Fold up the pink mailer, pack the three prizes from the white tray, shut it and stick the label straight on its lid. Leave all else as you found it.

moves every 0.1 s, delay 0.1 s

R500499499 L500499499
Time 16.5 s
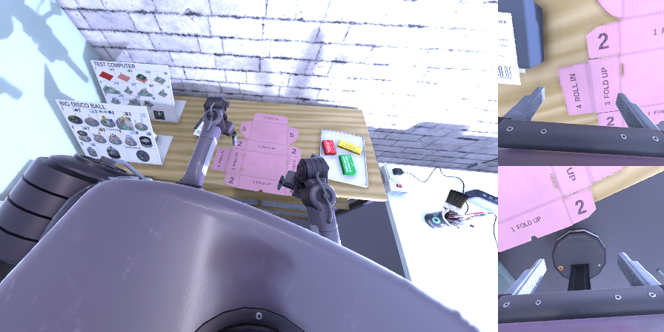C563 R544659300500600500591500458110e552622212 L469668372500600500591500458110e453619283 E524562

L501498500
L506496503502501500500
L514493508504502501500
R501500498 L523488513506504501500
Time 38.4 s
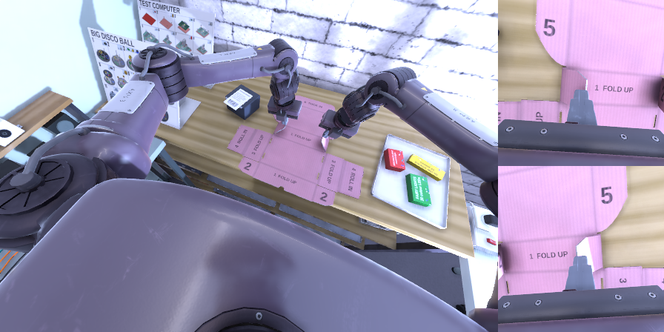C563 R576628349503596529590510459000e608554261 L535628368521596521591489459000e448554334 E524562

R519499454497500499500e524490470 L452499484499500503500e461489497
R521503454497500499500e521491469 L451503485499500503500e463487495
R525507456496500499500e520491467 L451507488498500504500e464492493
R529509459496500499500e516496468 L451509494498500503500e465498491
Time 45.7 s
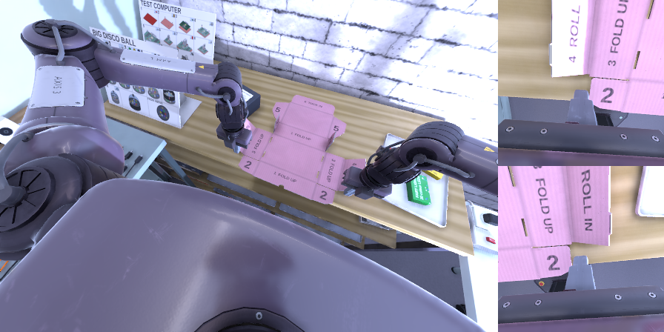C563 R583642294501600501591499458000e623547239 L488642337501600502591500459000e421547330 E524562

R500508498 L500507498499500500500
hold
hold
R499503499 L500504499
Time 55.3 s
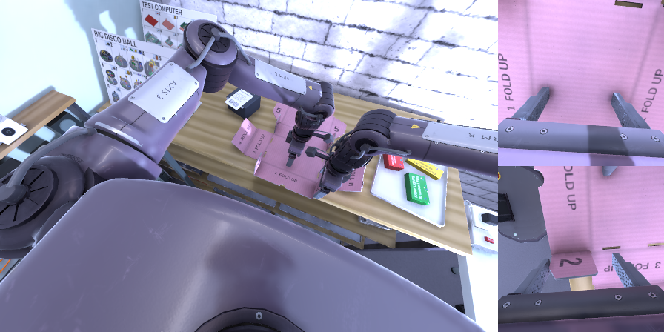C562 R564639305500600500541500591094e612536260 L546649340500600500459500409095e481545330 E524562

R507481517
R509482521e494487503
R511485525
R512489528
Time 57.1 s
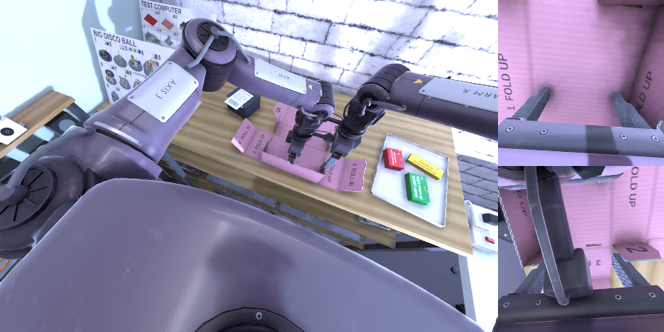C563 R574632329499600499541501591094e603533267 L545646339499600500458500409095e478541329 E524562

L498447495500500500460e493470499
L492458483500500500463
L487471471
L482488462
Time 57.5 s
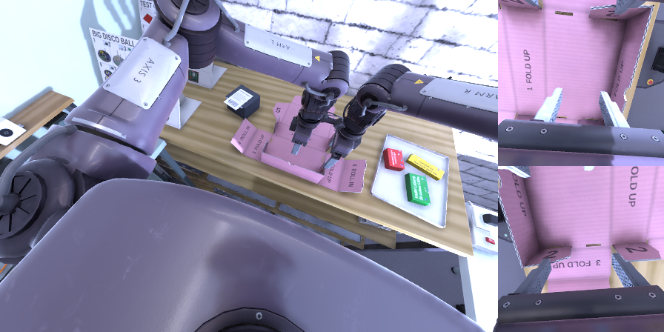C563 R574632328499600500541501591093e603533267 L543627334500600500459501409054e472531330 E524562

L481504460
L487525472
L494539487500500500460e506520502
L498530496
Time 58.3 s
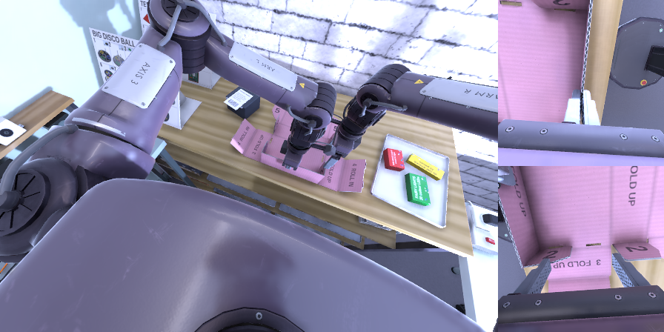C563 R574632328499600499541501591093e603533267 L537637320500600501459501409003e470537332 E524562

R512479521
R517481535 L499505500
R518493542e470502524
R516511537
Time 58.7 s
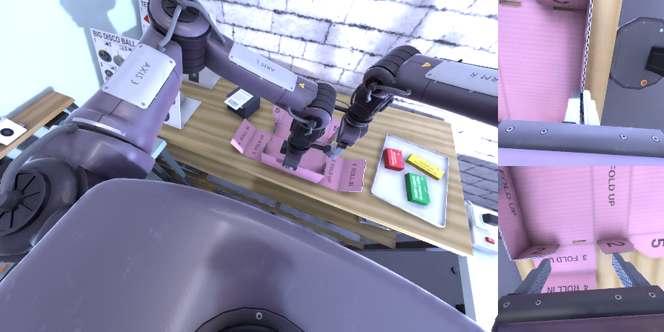C563 R580626340500600500542500591094e595531273 L537637321500600501459501409003e471537332 E524562

R512526527
R506541514
R502545503
R500530498
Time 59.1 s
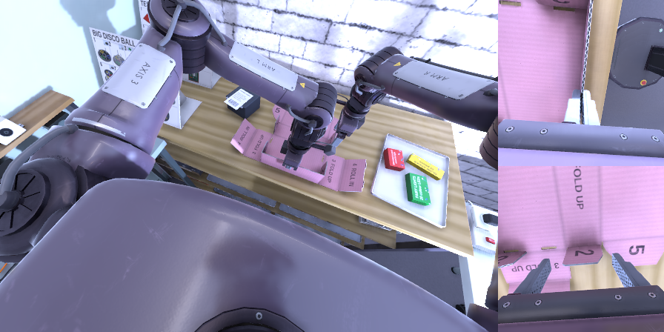C563 R584639350500600500541500591094e587543280 L537637320500600501459501409003e471537332 E524562

hold
hold
R500500499
hold
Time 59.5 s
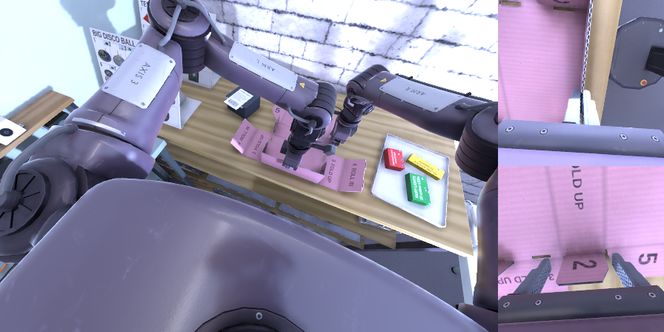C563 R585644350500600500541500591094e587544280 L537637320500600501459501409003e471537332 E524562

R499500498 L499506500
R498501495 L499510500
R497500493 L499513500
R497492492 L499514500
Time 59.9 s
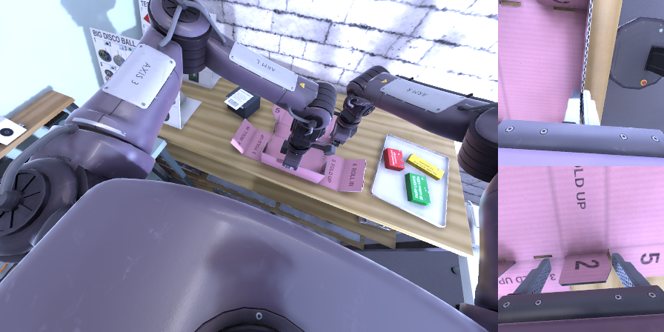C563 R584644348500600500541499591094e589544279 L537638321501600501459501409003e471538332 E524562

R497483492
R496479489
R494481485
R492483482
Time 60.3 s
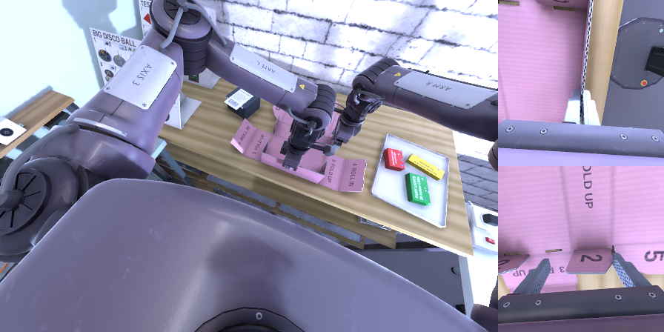C563 R582636344501600502542498591095e594538275 L537638320500600500459501409003e471538332 E524562

R490484478e511487490
R488489473e512489489
R486495469e512494489
R487500468e511498490
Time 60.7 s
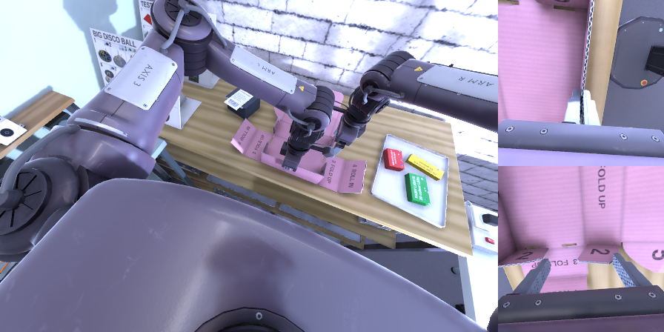C563 R578629336501600504542496591095e601532269 L537639320501600500458501409003e471539332 E524562

R487505469e509499491
R488510471e508504493
R489514474496500501486e506507496
R493518484
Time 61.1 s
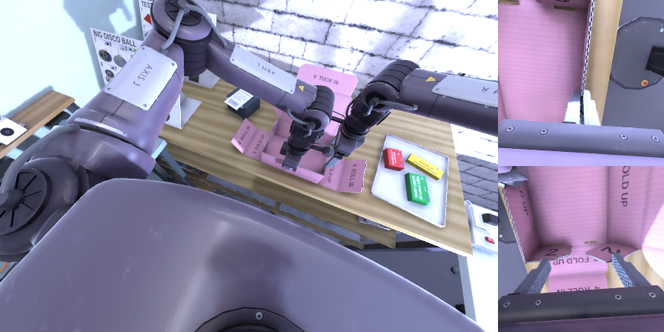C563 R573629326502600504542496591094e606531264 L537639321501600501458501409003e471539333 E524562

R497520494
R499520498 L499507501499500501500
hold
hold
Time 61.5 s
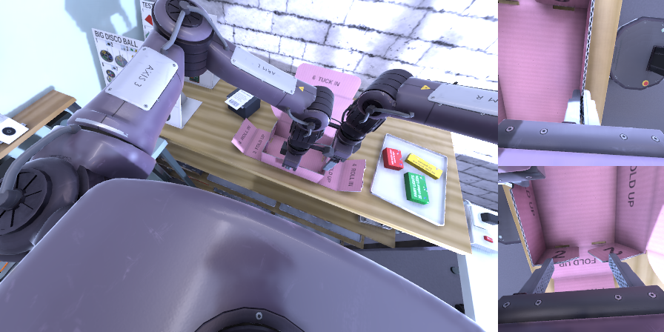C562 R573631326503600505542495591078e607532266 L538639322501600501458501409003e472539334 E524562

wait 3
R500515497495499503494
R500515496
R499514495 L499507501
R499514495
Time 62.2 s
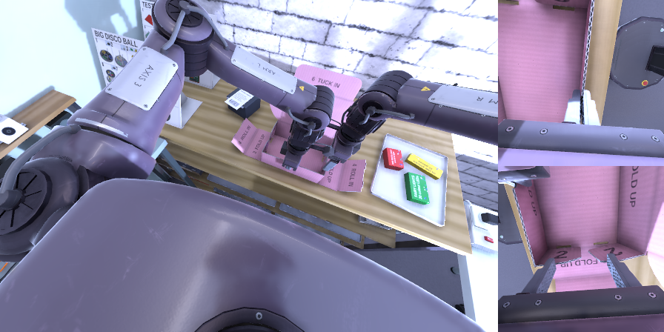C562 R572631325502600504542495591078e607532265 L537639322501600501458501409003e472539334 E524562

R500512497
hold
hold
hold
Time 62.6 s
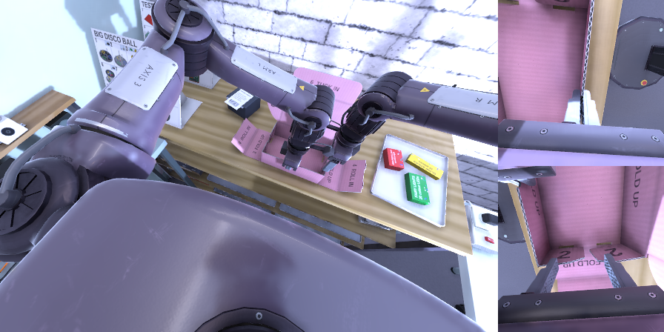C562 R572632323501600502542498591070e607533265 L537639321501600500458501409003e472539333 E524562

hold
L500500501500500500500
hold
hold
hold
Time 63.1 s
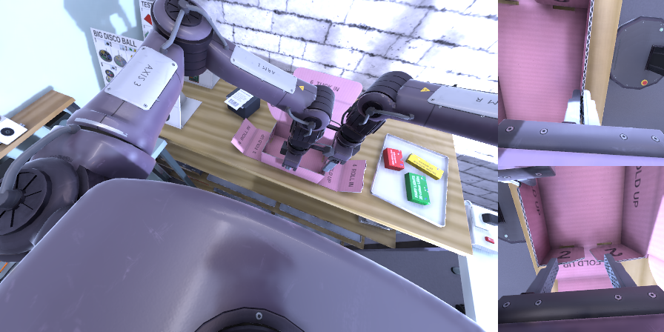C563 R572632323500600502542498591070e607533264 L537639321501600501458501409003e471539333 E524562

L500500500
hold
hold
hold
L500500500500500500511
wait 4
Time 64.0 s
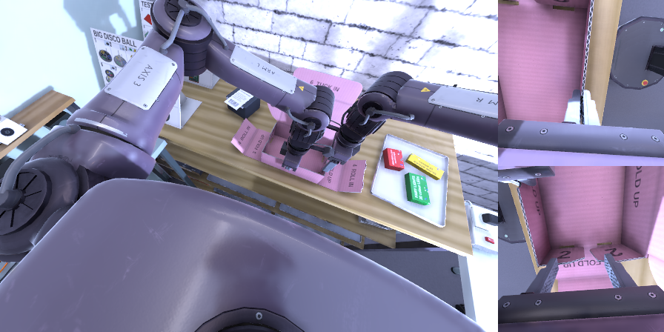C563 R571632323500600502542498591071e607533264 L537639321501600501458501409012e471539333 E524562

hold
L500496500499500500540
L499480500499499501540
L497466502500498500538
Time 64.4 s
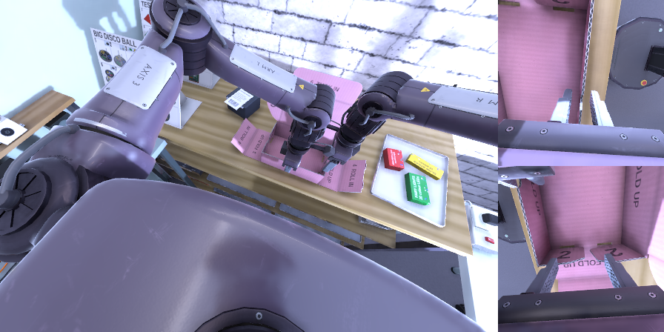C563 R571632323500600502542498591071e607533264 L537635321500600500458500409042e470537333 E524562

L490462508501493498500e479473500
L480467515502487495500e466472500
L469482522503480492500e450487503
L461496527503474491500e439504504
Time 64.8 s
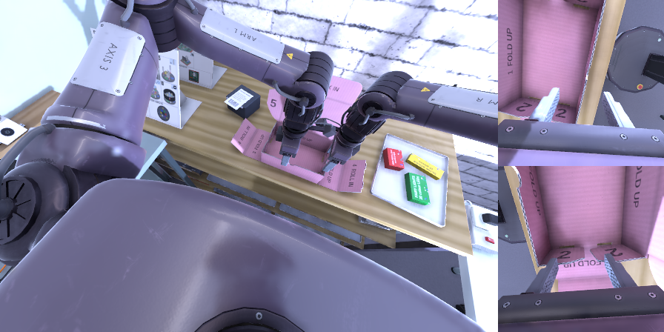C563 R571632323500600502542498591071e606533264 L528622327507600504477506403065e455527334 E524562

L460501529503472490500
L460501530504472490500
L460501530504472490500
L460501529504472490500
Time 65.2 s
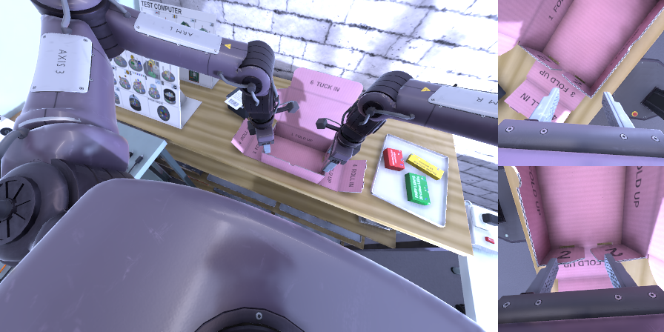C563 R572631323500600501542499591071e607533264 L511622340519597515522511403065e428532331 E524562

L460501529504472490500
L461501529504472490500
L461502529504472490500
L461501529504472490500
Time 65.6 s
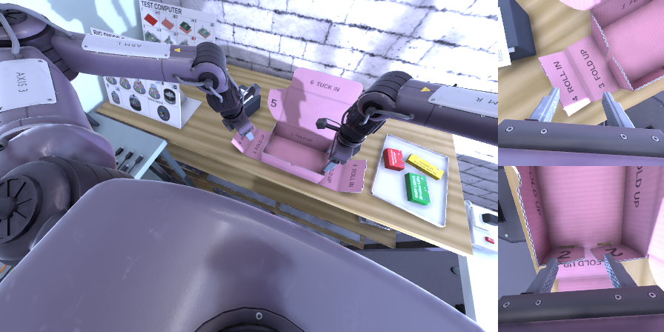C563 R572631323501600501542499591071e607533264 L493622353524592531562509422065e406539321 E524562

L461501530504472490500
L464504529504474491500
L474516528503479492500e488505489
L487529526502485495500e502503501
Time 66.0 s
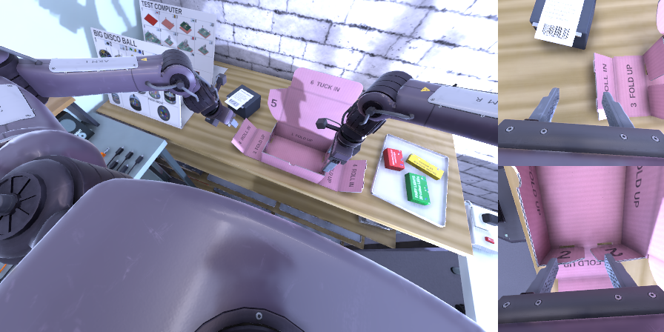C563 R572631323501600501541498591071e607533264 L478626367523587544588501452065e395544312 E524562

L501537523502493498500
L510539515
L509524507500500500500
L504507501
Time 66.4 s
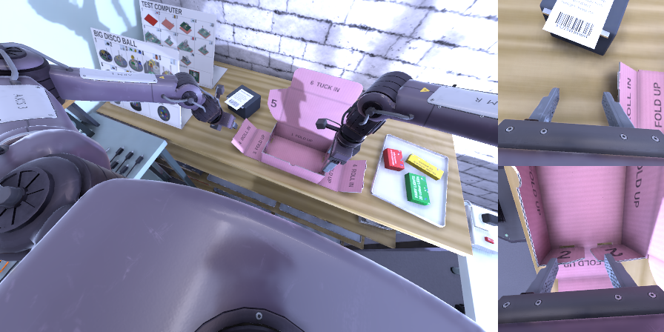C563 R572632323501600501541499591070e607533264 L479640374521586547591500459065e400547317 E524562

hold
hold
hold
hold
L503500500
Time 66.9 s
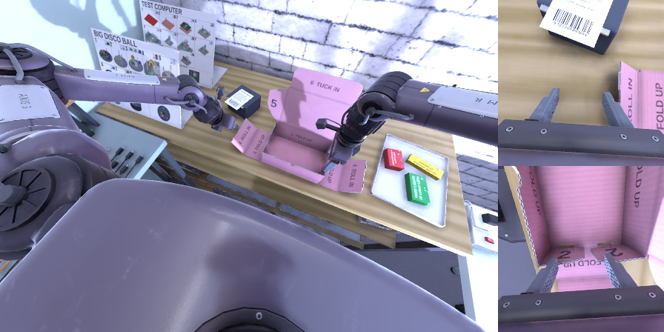C563 R572632323501600501541499591071e607533264 L479640374521586547591500459065e400547317 E524562

L504500500
hold
hold
L512498495
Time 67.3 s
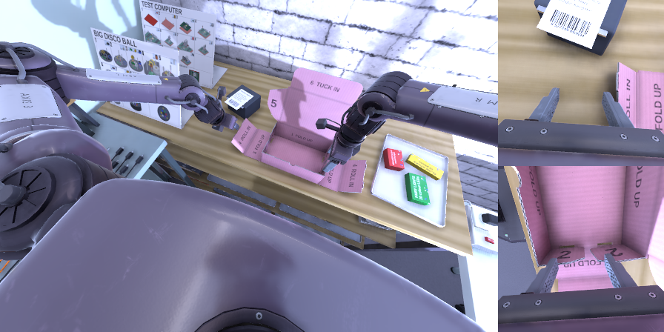C563 R572632323501600501541499591071e607533264 L480640374521586547591500459065e401547318 E524562

L523497490
L527496488
L529497487e521496516
L527492489
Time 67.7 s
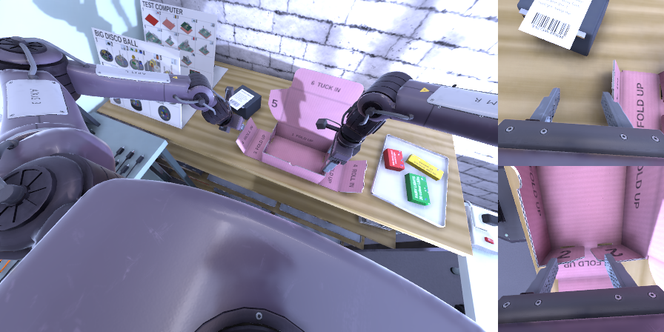C563 R572632323501600501541499591071e608533265 L490637370522585547591499458064e408546323 E524562

L526487489
L529479488
L534474486
L536479484
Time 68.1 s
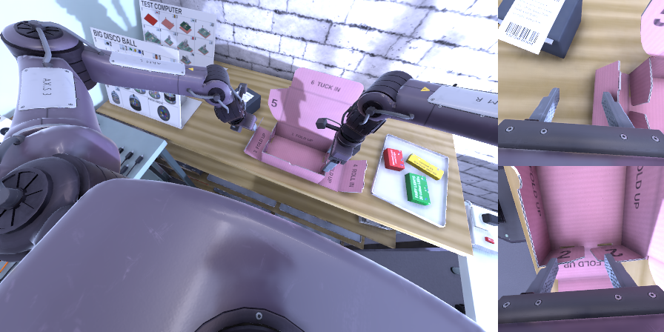C563 R572631323500600501542499591071e607533264 L501629364521586547591500458065e417543328 E524562

L537487484e535491514
L538495484e540494514
L538500484e541499512
L535505485e539501509
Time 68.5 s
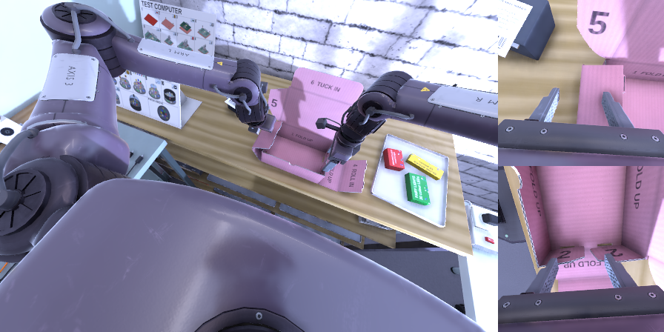C563 R572632323500600501542499591071e607533264 L517626356521586547591500458065e434540334 E524562

L531508487500500500475
L520513491
L510515496
L503511499
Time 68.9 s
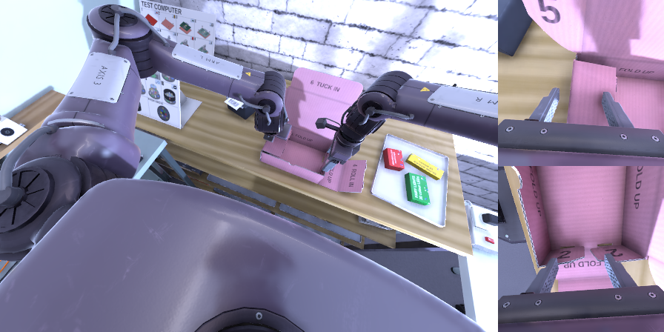C563 R571632323500600501542499591071e607533264 L526631353521586547591500459057e444543336 E524562

hold
hold
L501501499
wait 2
L502503499
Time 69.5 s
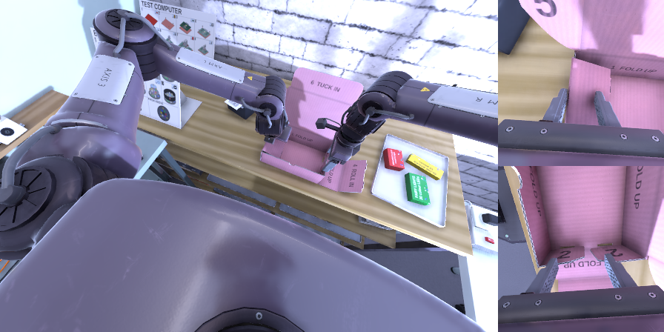C563 R572632323500600501542499591071e607533264 L526631353521585547591500459041e445543336 E524562

L503506499
L503511499
L502516500
L501519500
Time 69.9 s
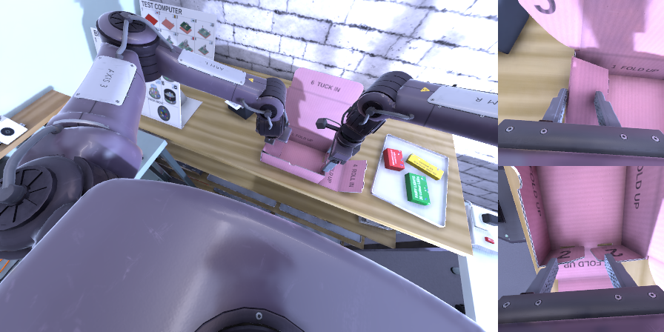C563 R572632323500600501542499591071e607533264 L526634353521585547591501459041e446546336 E524562

L500519500e501508499
L500513499e502504499
hold
hold
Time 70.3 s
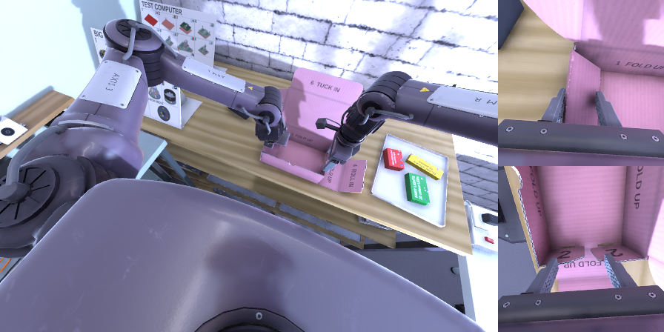C563 R572632323500600501542499591071e607533265 L527638353522585548591500459043e446547336 E524562

hold
hold
hold
hold
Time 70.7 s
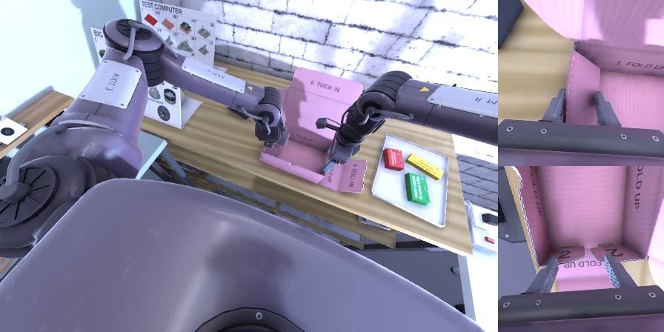C563 R572632323500600501542499591070e607533264 L527639353522585548591500459042e446547336 E524562

hold
L499507500499500501490
L498509500500500501490
L494509502500500501490
